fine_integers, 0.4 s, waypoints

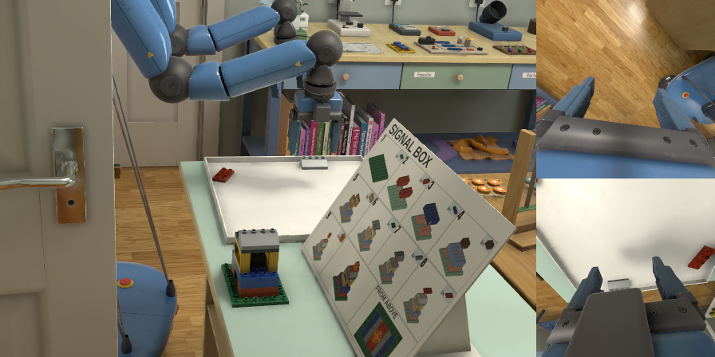R 571 -170 109, -1 9 -100, -98 -21 -1, 82. L 521 342 81, 14 0 -99, -68 -73 -10, 94. Base. Camera 470 -1627 673, 0 91 -41, 100 3 7
57073,-16991,10851,-23960,19306,969,8247,52143,34196,8054,-28599,11415,-2040,9400,0,0,0

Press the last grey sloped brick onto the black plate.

58753,-7519,7776,-20526,16779,6720,8247,52141,34183,8053,-28601,11416,-2043,9400,-2,-1,0
